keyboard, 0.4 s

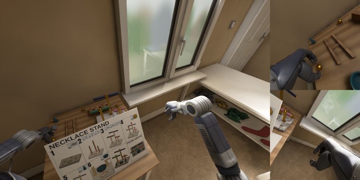R 200 506 373, 0 100 0, -23 0 97, 11, tips 15 29 124, 15 65 125, 6 43 74, -10 40 66, -22 39 60. L -534 659 312, 0 100 0, 57 0 -82, 39, tips 14 -20 124, 24 -74 125, 7 -74 125, -10 -40 66, -21 -39 60. Base. Head 4 39. Camera 1435, 0 63 77, 100 0 0

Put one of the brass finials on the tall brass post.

L> d1 f14 x1
